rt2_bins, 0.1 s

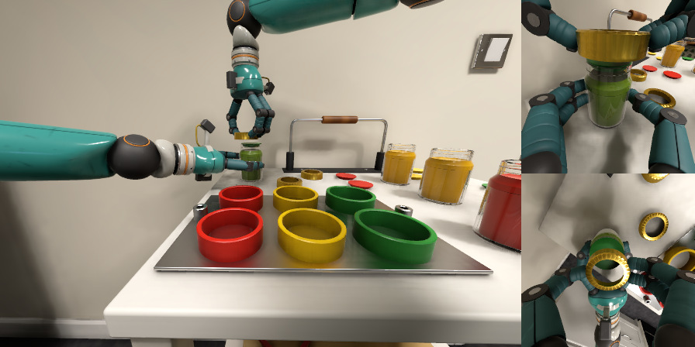R 593 -132 909, 0 0 -100, -91 -42 0, 50, tips 0 -35 135, 12 31 131, -12 32 132. L 597 -140 845, 36 -92 -16, -93 -37 -1, 51, tips 0 34 145, 12 -35 146, -12 -34 146. Base. Camera 180 -30 927, 92 -31 -25, -32 -95 0

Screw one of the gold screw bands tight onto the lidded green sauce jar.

0 130 124 127 129 128 127 185 128 128 128 128 128 128 128 128 128 128 128 128 128 128 128 182 128 128 128 128 128 128 128 128 128 128 128 128
